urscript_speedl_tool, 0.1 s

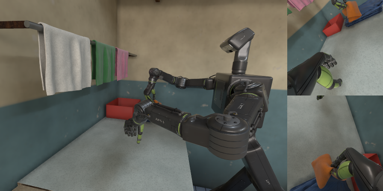R 83 270 1077, 39 90 21, -79 45 -42, 2, tips 11 34 125, 21 49 125, 6 53 126, -13 47 122, -28 49 109. L -23 356 657, -3 100 8, 40 9 -91, 49, tips 14 -15 125, 21 -79 125, 4 -79 125, -13 -80 121, -28 -82 109. Base. Camera 487, 1 21 98, 100 -4 0

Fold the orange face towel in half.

speedl(in_tool([0.037, 0.044, 0.045, -0.01, -0.24, -0.48]), a=5) # right
rq_move(255) # right
set_thumb([0.000, 0.000, 0.000]) # right
set_index([0.000, 0.000, 0.000]) # right
set_middle([0.000, 0.000, 0.000]) # right
set_ring([0.000, 0.000, 0.000]) # right
set_little([0.000, 0.000, 0.000]) # right
speedl(in_tool([0.000, 0.000, 0.000, 0.00, 0.00, 0.00]), a=5) # left
rq_move(124) # left
set_thumb([0.000, 0.000, 0.000]) # left
set_index([0.000, 0.000, 0.000]) # left
set_middle([0.000, 0.000, 0.000]) # left
set_ring([0.000, 0.000, 0.000]) # left
set_little([0.000, 0.000, 0.000]) # left
set_base([0.000, 0.000, 0.00])
